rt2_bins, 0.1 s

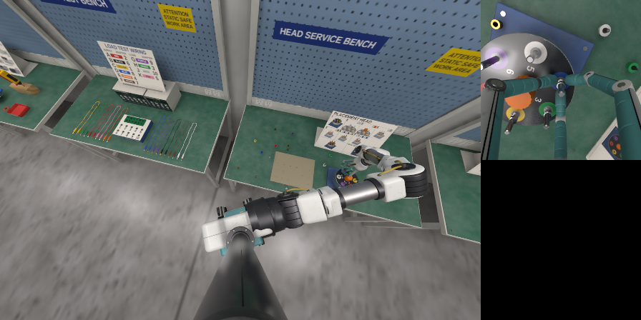R 157 -809 104, 3 -1 -100, 79 -61 3, 12, tips 0 -12 199, 11 7 199, -11 6 199. Base. Camera 27 -29 1179, 35 -9 -93, -26 -96 -1

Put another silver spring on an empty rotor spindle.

0 128 128 128 128 128 128 229 128 128 128 128 128 128 128 128 128 128 128 128
